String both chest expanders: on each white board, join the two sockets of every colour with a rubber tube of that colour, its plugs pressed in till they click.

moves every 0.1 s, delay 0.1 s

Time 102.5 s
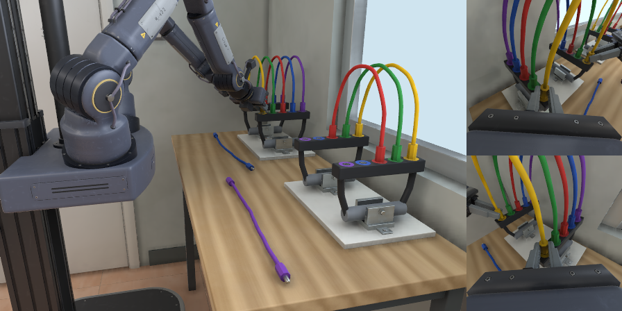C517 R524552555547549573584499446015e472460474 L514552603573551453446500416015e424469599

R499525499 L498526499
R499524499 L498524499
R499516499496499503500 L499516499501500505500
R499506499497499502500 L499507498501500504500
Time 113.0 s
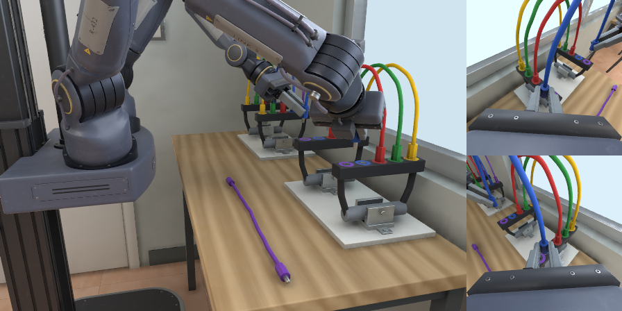C517 R558542417543556570587496450015e467467383 L545541473568557454443503418015e458454534

R510500508506503499500 L515500490
R503499504 L504499497498499499500
hold
R498499501
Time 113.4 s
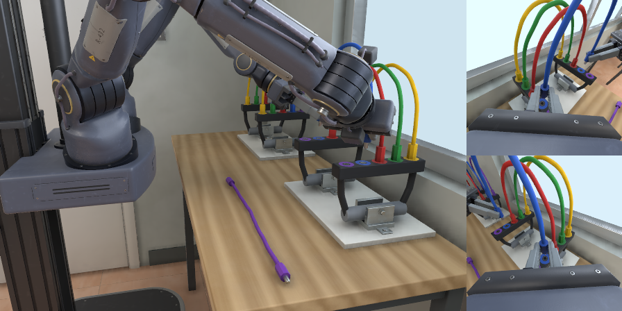C517 R563542420547549573584500446015e469471381 L553542468573550453446500416015e464459530

hold
hold
R498499502 L499499502
hold
L498499502
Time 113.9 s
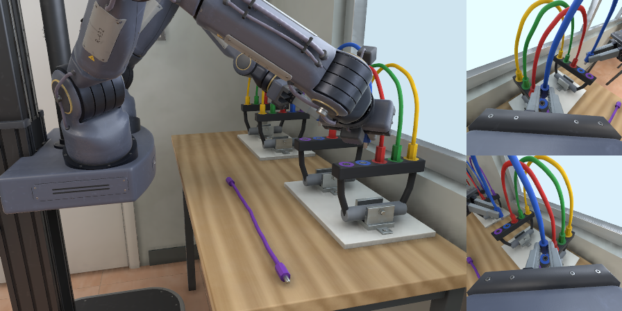C517 R563542420547550573584500446015e469471381 L553542468573550453446499416015e464459530

hold
hold
R499507501 L499509500
R499514502 L500518500
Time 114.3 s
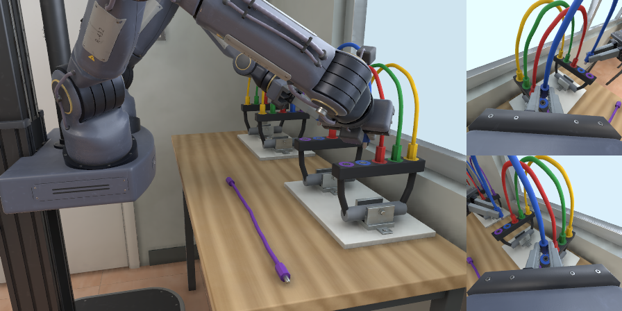C517 R563542420547550573584500446015e469471381 L552542469573550453446499416015e463459531

R499516502 L500519500
R498512501499500500500 L499513501
R498511501 L498511501
R499512501 L498512501
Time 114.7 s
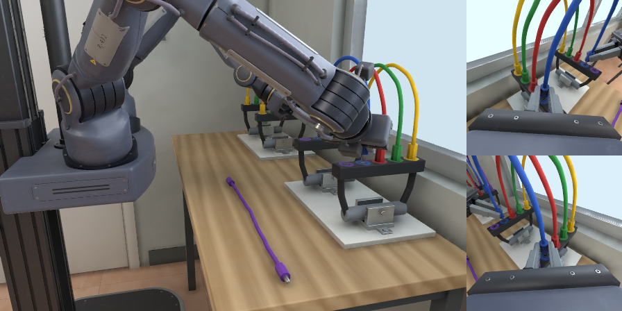C517 R563549420547550573584499446015e471474380 L553550468573550453446499416015e467463530

R499517501499500501500e508509500 L499517500501500501500
R499522501498500501500e509510501 L498524501501500504500
R499524501498500502500 L498527501501500505500
R499524501498500503500 L498530501502500506500
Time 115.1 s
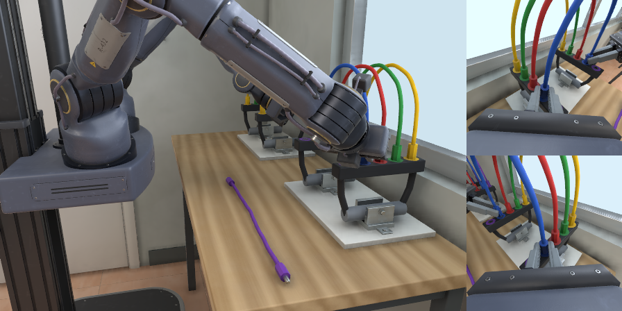C517 R563553420548550572584498446016e473477379 L553552468573549453446499416015e469465529

R499525501 L498531501
R499524501 L498526501
R499515501497500503500 L498517501503501505500
R499506501498500503500 L499508501502501504500
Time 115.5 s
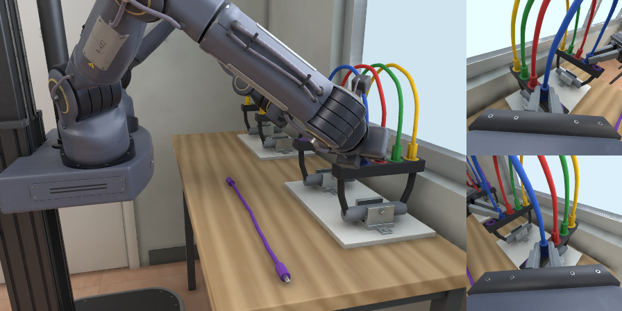C517 R563553420548549573584498446015e474478379 L553553468574548453446499416015e471467529

R499501501499500502500 L499502501502501503500
R499496501 L499498501502500502500
L499497501
hold
